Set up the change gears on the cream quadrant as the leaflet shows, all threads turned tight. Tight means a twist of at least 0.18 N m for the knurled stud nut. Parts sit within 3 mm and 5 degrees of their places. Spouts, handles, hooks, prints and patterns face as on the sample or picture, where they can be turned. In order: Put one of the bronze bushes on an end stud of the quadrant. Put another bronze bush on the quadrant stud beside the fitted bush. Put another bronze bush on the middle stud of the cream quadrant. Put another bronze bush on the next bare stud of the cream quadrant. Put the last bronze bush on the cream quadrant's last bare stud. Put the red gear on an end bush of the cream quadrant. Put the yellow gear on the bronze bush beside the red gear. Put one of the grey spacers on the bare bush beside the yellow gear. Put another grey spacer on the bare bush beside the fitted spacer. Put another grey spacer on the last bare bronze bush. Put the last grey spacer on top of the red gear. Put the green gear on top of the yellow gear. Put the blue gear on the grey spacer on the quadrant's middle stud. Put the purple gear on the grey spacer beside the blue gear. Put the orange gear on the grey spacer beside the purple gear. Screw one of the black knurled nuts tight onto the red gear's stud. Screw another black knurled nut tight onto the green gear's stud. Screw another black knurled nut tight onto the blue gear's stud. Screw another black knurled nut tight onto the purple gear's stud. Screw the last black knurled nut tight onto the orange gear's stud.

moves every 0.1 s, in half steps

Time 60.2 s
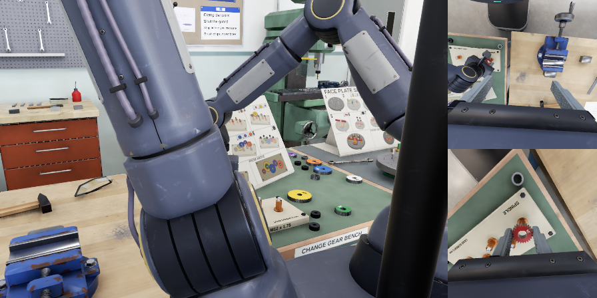C517 R496592441500600500400500510038e553482422 L461508407500600500410500456110e470463330

hold
R501506498
R501512498
R500516500
R502516501
R502514499
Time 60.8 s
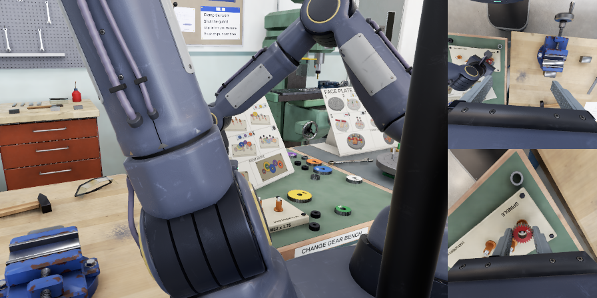C517 R495595441500600500400500510038e551483423 L461508407500600500410500456110e470463330

R502514499
R502518499
R501524498
R501524498
R501518498
